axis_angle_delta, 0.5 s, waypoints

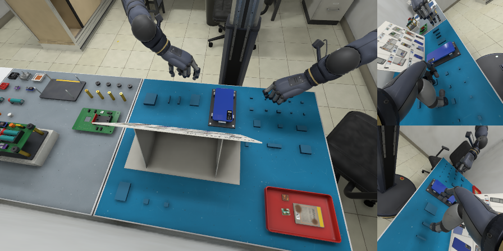R 312 -181 132, 0 0 -100, -13 99 0, 71, tips 15 4 124, 23 89 125, 6 90 126, -10 40 66, -21 39 60. L 308 181 85, -7 -2 -100, -28 96 0, 22, tips 17 -21 106, 17 -72 108, 6 -44 74, -10 -40 66, -21 -39 60. Base. Camera 803 6 649, -46 -18 -87, -27 96 -5

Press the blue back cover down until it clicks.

done
